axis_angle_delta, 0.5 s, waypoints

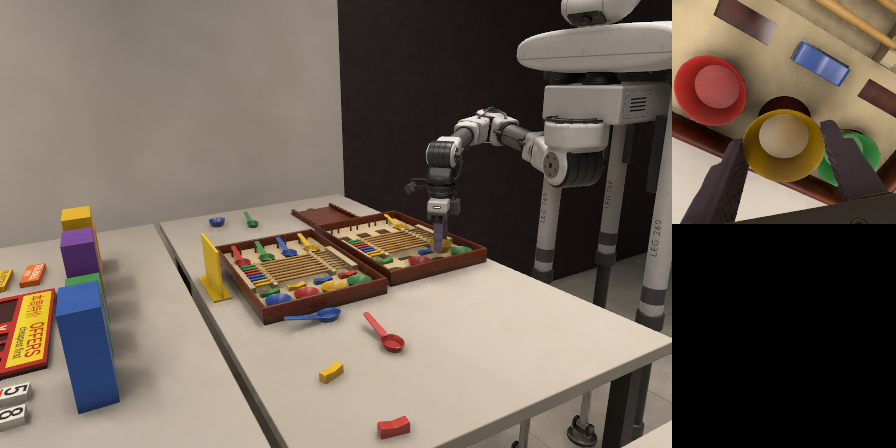R 482 -172 65, 0 0 -100, -74 -67 1, 55. Base. Camera 1232 778 492, -41 -86 -30, -89 44 -4

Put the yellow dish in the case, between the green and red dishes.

position: -0.1 0.1 -3.2; rotation: -0.98 0.18 -0.02 0.5; gripper: 7.0
base: 0.0 0.0 0.0
